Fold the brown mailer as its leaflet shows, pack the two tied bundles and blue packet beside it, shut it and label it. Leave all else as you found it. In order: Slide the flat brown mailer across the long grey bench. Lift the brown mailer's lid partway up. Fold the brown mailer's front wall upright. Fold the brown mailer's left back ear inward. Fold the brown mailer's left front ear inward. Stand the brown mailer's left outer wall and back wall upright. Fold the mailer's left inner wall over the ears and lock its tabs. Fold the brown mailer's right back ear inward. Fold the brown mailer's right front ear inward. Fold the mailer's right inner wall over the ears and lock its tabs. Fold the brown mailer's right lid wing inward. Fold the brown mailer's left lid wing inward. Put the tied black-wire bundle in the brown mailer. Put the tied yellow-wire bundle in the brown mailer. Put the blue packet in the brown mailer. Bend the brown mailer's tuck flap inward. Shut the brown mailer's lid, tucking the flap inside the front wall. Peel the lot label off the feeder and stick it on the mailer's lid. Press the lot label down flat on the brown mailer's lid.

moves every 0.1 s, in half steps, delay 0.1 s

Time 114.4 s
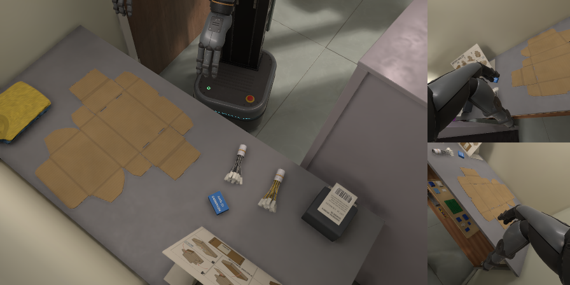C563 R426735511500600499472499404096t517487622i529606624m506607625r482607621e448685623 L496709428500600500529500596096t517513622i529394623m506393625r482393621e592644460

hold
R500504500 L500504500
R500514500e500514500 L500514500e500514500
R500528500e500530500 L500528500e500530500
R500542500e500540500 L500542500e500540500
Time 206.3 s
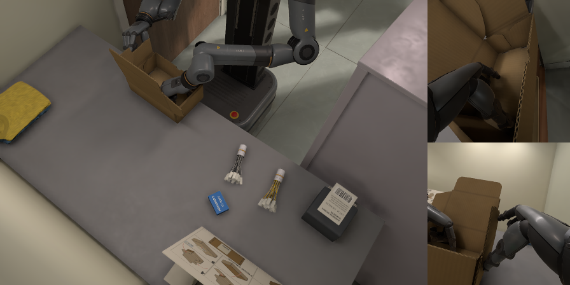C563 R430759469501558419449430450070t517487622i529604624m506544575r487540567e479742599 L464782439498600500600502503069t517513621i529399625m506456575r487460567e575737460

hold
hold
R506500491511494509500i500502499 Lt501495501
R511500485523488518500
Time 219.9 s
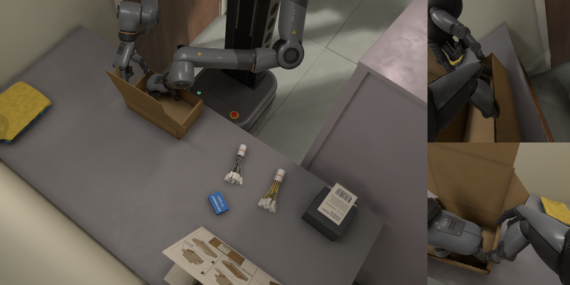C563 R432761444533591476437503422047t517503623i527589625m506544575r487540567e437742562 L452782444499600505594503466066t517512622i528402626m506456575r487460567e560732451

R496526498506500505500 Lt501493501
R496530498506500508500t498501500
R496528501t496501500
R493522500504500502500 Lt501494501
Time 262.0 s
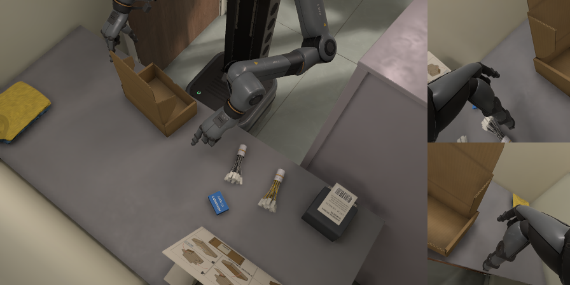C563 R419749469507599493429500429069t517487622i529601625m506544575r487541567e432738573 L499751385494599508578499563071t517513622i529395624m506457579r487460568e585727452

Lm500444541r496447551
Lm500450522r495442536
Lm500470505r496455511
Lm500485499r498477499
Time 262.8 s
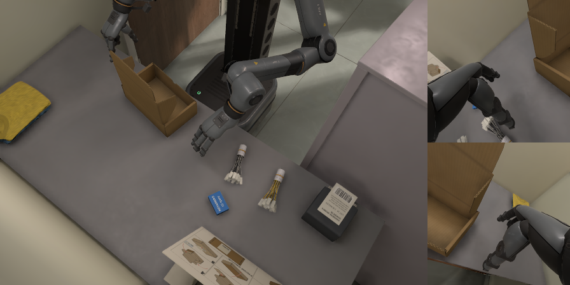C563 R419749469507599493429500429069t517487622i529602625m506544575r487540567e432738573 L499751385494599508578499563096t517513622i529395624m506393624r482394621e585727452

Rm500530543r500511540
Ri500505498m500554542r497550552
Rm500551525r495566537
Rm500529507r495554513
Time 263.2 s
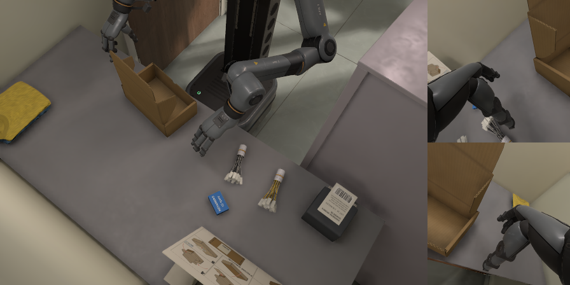C563 R419749469507599493429500429088t517487622i529602625m506581623r486566618e432738573 L499751385494599508578499563096t517513622i529395624m506393624r482393621e585727452

Rm500517500r498525499
Rr499509498
hold
Rr500502500 Lt500499500i500501500m500501500
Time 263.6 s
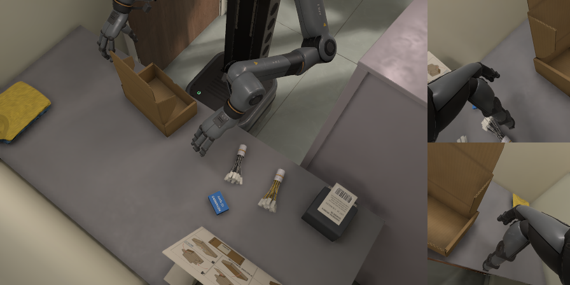C563 R419749469507599493429500429096t517487621i529602625m506606625r482606621e432738573 L499751385494599508578499563096t517513622i529395624m506393624r482393621e585727452

L506504495498508501500t500494502i499506501m500507500r501506500
L516510488498522501500t500489502i499511501m500512501r501511500
L524516485498532501500t500485501i499509499m500513500r501511500
L525518484500534500500t500487500m500512500r501511500
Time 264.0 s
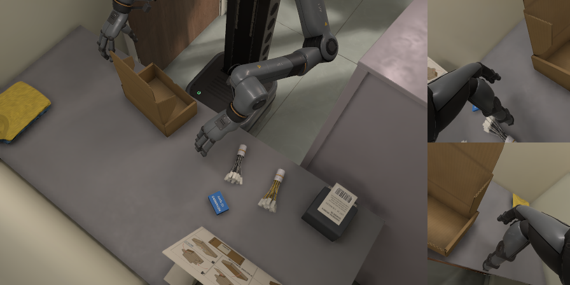C563 R419749469507599493429500429096t517487622i529602625m506607625r482607621e432738573 L501753383494600508584500554085t517505624i528406626m506402625r483401621e586726452

L525518484499532498500t500497500i500500499m500504500r500504500
L525516484497532500500t500499500i500500499r500504500
L525516484498534501500t500499500i500502500m500502500r500503500
L525516484500534500500i500503500
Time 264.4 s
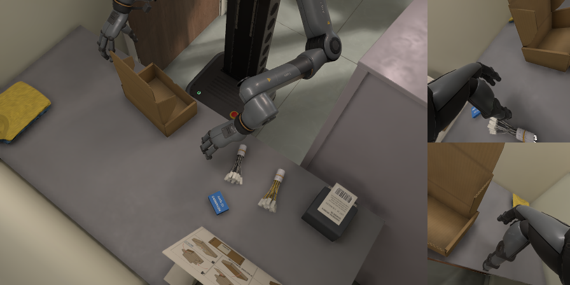C563 R419749469507599493429500429096t517487622i529602625m506607625r482607621e432738573 L506757380497600508595501532073t517498624i528409624m506408625r483409621e588723449

L525518484499534498500m500502500
L524516482499534498500
L524516485499532498500
L524518485497532500500
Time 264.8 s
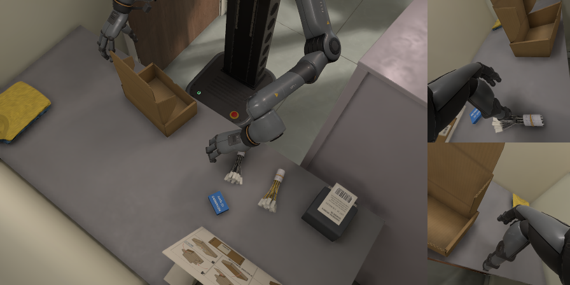C563 R419749469507599493429500429096t517487622i529602625m506607625r482607621e432738573 L512761376499600508600500504068t517496624i527411625m506411625r484411621e585719444

L525518484497534500500
L525518484500534500500
L525518484500532500500
L525518484499532498500
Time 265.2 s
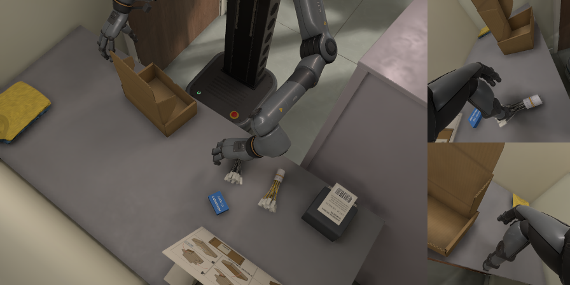C563 R419749469507599493429500429096t517487622i529602625m506607625r482607621e432738573 L518765372501600507598501480068t517496624i527411625m506411625r484411621e579715439

L519512489499524498500
L508504494499512498500
hold
hold
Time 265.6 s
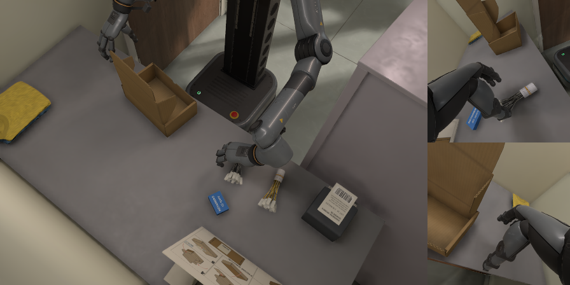C563 R419749469507599493429500429096t517487622i529602625m506607625r482607621e432738573 L520767371502600506595500469068t517496624i527411625m506411625r484411621e576713437

hold
hold
L502536506500498500500
L503572515
L503580515
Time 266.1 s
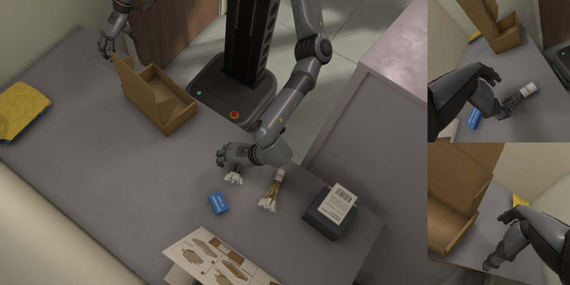C563 R419749469507599493429500429096t517487622i529602625m506607625r482607621e432738573 L520769371503600506595499469068t517496624i527411625m506411625r484411621e576714437

L502560506
L500534503
L500510503500498500500
hold
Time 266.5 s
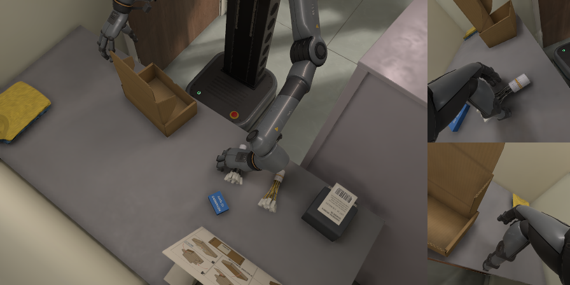C563 R419749469507599493429500429096t517487622i529603625m506607625r482607621e432738573 L521782373502600506595500469068t517496624i527411625m506412624r484411621e573717439

hold
hold
L502500499t500495500i499505500m500505500r500504500
L502498499
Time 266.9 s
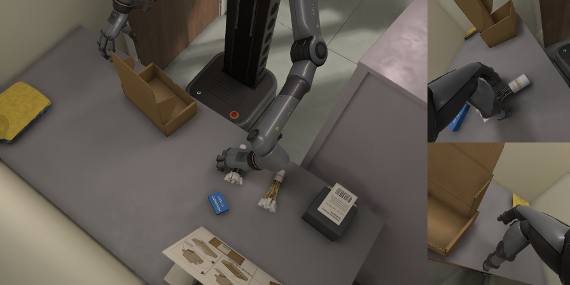C563 R419749469507599493429500429096t517487622i529603625m506607625r482607621e432738573 L521782373502600506596500470068t517496624i527411625m506411624r484411621e574718439

L502496499i499505500r500504500
Lt500496500i500505500m500505500r500505500
Lt500496500i500505500m500505500
Lt500496500i500505500m500505500r500505500
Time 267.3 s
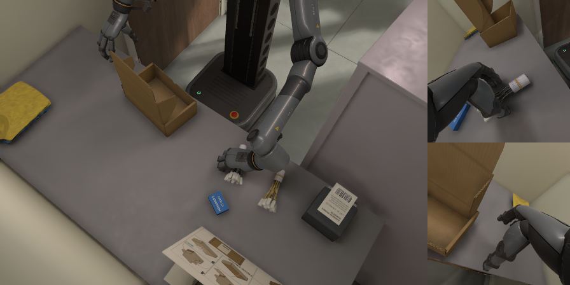C563 R419749469507599493429500429096t517487622i529603625m506607625r482607621e432738573 L521781373502600507596500470056t517490624i527418625m506418624r484417621e574717439

Lt500496500i500505500m500505500r500505500
Lt500496500i500505500m500505500r500505500
Lt500496500i500505500m500505500r500505500
Lt500496500i500505500m500505500r500505500
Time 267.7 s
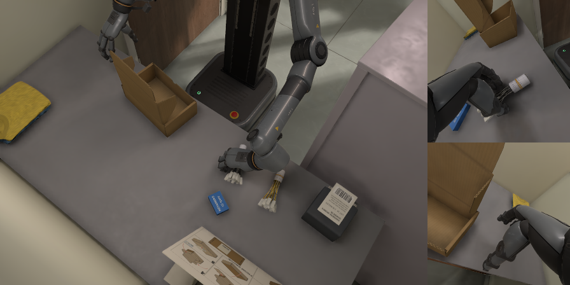C563 R419749469507599493429500429096t517487622i529603625m506607625r482607621e432738573 L521781373502600507596500470045t517485624i526424625m506424624r485423621e574717439

Lt500496500i500505500m500505500r501506500
Lt500496500i500505500m500505500r501506500
Lt500496500i500505500m500505500r501506500
Lt500501500i500505500m500505500r500501499
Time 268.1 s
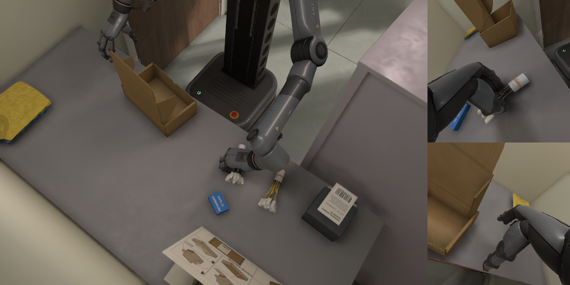C563 R419749469507599493429500429096t517487622i529603624m506607625r482607621e432738573 L521781373502600507596500470035t517482624i526430625m506430624r485429622e574717439

Li500505500m500505500
Li500505500m500499500
Li500505500
Li500505500m500498500
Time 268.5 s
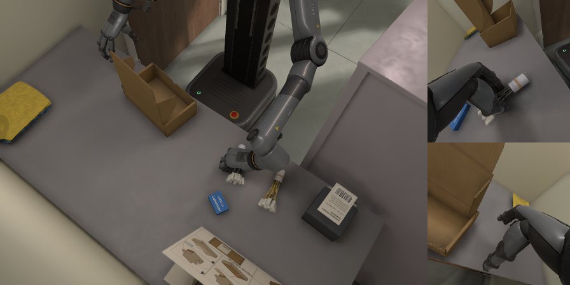C563 R419749469507599493429500429096t517487622i529603624m506607625r482607621e432738573 L521781373502600507596500470033t517484624i525436625m506433625r485429621e574717439

Lt500492499i500502499m500503499
Lt501484498i500505498m500505499r500501500
Lt501480496i499507497m500506498
L498488501498498501500t502481496i499510496m500506498r500502500
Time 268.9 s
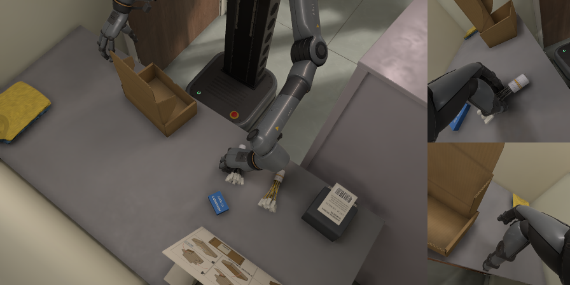C563 R419749469507599493429500429096t517487622i529603624m506607625r482607621e432738573 L521781373502600507596500470029t517481624i525437625m506433624r485429621e574717439

L500454503500490503500t502480495i499512496m500507498
L497424507500482503500r500503499
L492418523500476503500t502479495i499512496
L483430542498474504500t502477495i499514496m500508498
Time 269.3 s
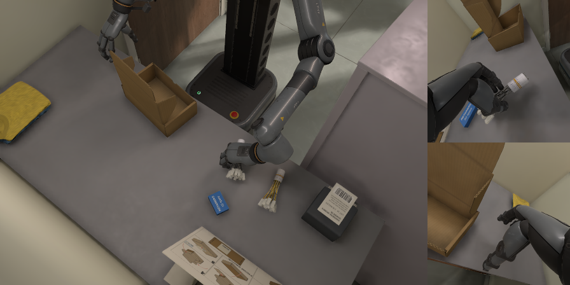C563 R419749469507599493429500429096t517487622i529603624m506607625r482607621e432738573 L520770374500600506598501479028t517480623i525437624m506433624r485430621e580717441

L473444562499472506500t502474493i499515495m500508497r500503500
L467454573501470504500t503472492i499516494m500509497
L466458579501470504500
L464458580499470506500r500504499
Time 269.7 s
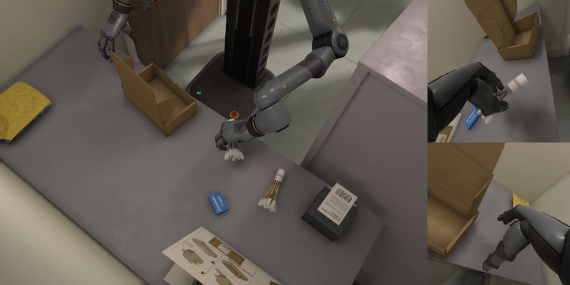C563 R419749469507599493429500429096t517487622i529603624m506607625r482607621e432738573 L515759387497600505600503501028t517480623i525438624m506434624r485431621e593721450

L463458579499470506500
L467462571501474504500
L482478540500486503500
L494494512501496502500
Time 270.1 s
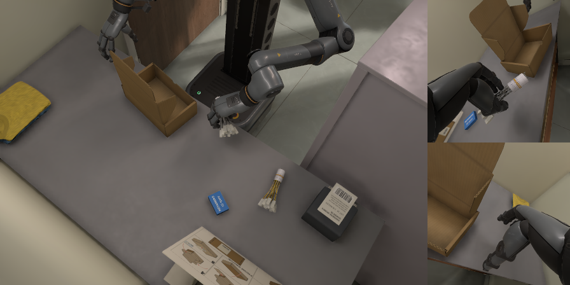C563 R419749469507599493429500429096t517487622i529603624m506607625r482607621e432738573 L508750403493600502598507521028t517480623i525438624m506434624r485431621e600724460

hold
hold
hold
hold
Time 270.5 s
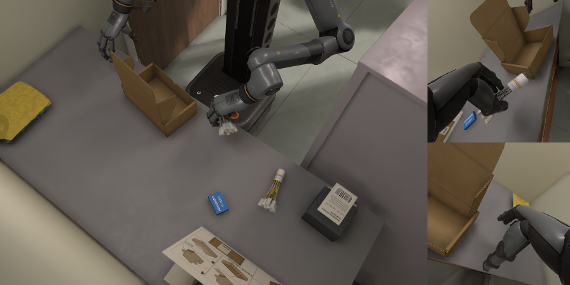C563 R419749469507599493429500429096t517487622i529604624m506607625r482607621e432738573 L507750403492600503597507521028t517480623i525438624m506434624r485431621e601725461

L477502529498486501500
L454504556500470503500
L444504570499464506500
L443502571497464507500
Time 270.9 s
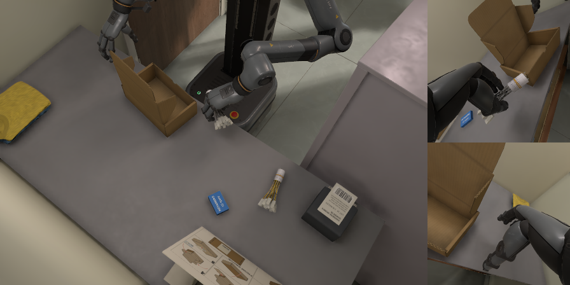C563 R419749469507599493429500429096t517487622i529604624m506607625r482607621e432738573 L501751410490600501593508535028t517480623i525438624m506434624r485431621e600727464

L444502570498466504500
L445502567498466504500
L444502565499464506500
L441502565499464506500
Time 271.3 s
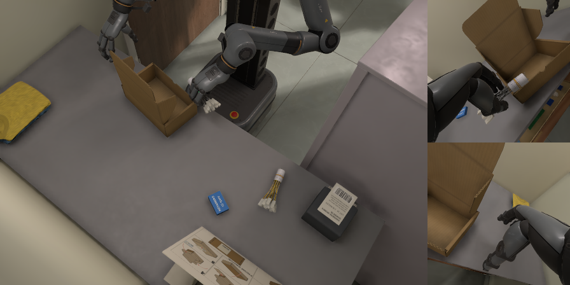C563 R419749469507599493429500429096t517487622i529604624m506607625r482607621e432738573 L489751425487599497581512557028t517480623i525438624m506434624r485431621e594736472

L438502557498468504500
Ri500502499 L432504546498472504500
L420506526497484502500
L409508507498494501500
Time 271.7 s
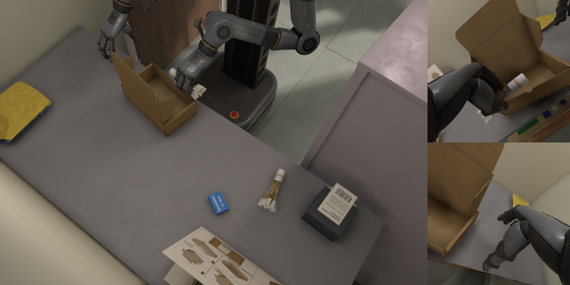C563 R419749469507599493429500429096t517487622i529603624m506607625r482607621e432738573 L475752436485599493566515574028t517480623i525438624m506434624r485431621e580744478

L405510495
L407516491
L431536486
L457560482
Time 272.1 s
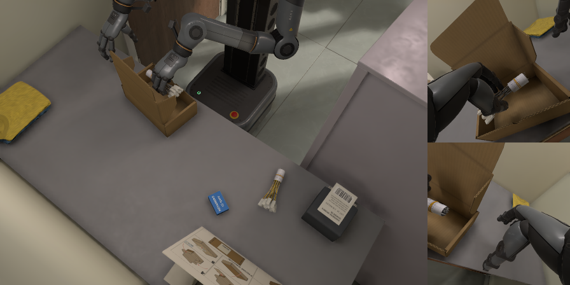C563 R418749469507599493429500429096t517487622i529602625m506607625r482607621e432738573 L455755435485599493565516575028t517480623i525438624m506434624r485431621e562746474

L475576479
L482580479
L491570484
L497558492
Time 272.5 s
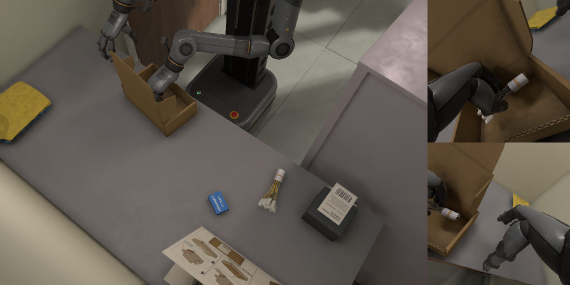C563 R419749469507599493429500429096t517487622i529602625m506607625r482607621e432738573 L449772431485599493565516574028t517480623i525438624m506434624r485431621e558746475

L500550497
L502544499
L503528500
L503512500
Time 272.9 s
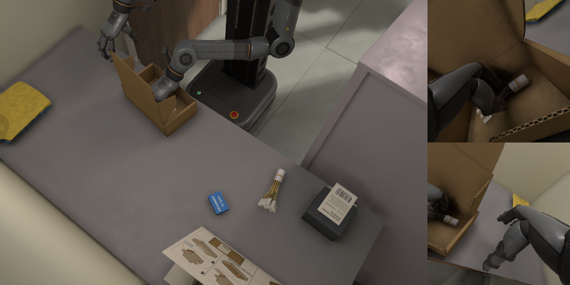C563 R419749469507599493429500429096t517487622i529602625m506607625r482607621e432738573 L449780431484598492565516574028t517480623i525437624m506434624r485431621e558746476

hold
hold
Lt502481496i499511497m500507498r500503499
Lt500494499i500503499m500502499r500501500
Lt500501500i500499500m500499500r500499500
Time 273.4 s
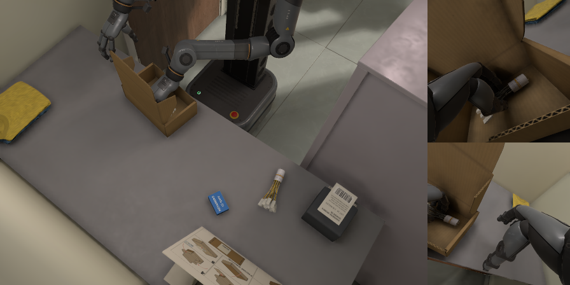C563 R419749469507599493429500429096t517487622i529602625m506607625r482607621e432738573 L449780431484598492565516574028t517479623i525437625m506433625r485430621e558746476

Lt500502500m500499500r500499500
Lt500502500i500499500m500499500r500498500
Lt500503500i500499499m500498499r500498500
Lt500507500i501492499m500493499r499494500
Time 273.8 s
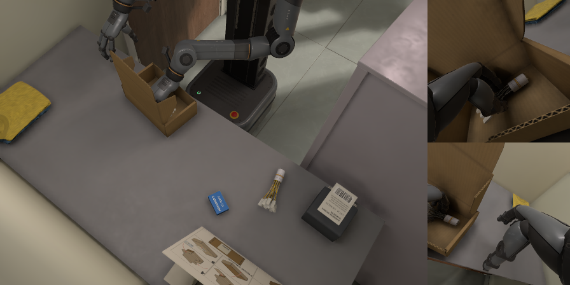C563 R419749469507599493429500429096t517487622i529602625m506607625r482607621e432738573 L449780431484598493565516574031t517480623i525434625m506431625r485428621e559746476

Lt500513500i502484499m500487499r499490500
Lt500514501m500491500r499492500
Lt499515501i501493500m500493500r500497500
Lt499515501
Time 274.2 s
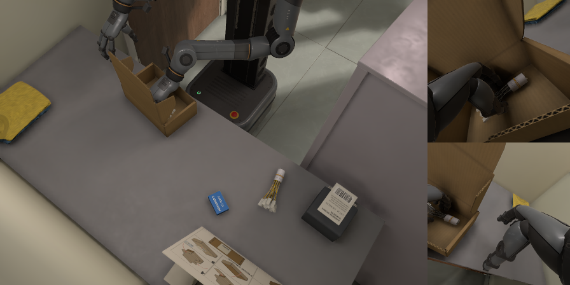C563 R419749469507599493429500429096t517487622i529602625m506607625r482607621e432738573 L449780431484598493565516574046t518483622i527419624m506422624r484419621e559746476

Lt498515501i500502501m500495501
Lt499515501
L502512499
Lt500513500m500496500
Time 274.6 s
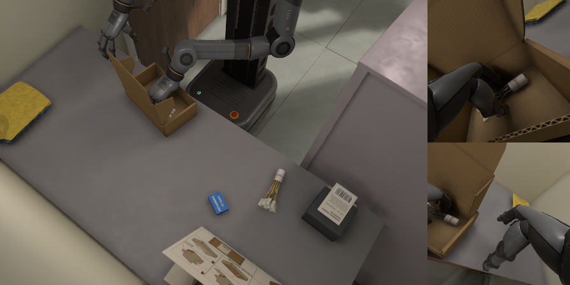C563 R419749469507599493429500429096t517487622i529602625m506607625r482607621e432738573 L449779431484598493565516574051t516488623i527420625m506421625r484420621e559746476

hold
Lt501500500m500498500
Lt501498500m500499500
L502498499t502501500i501492500m500491500r499492500
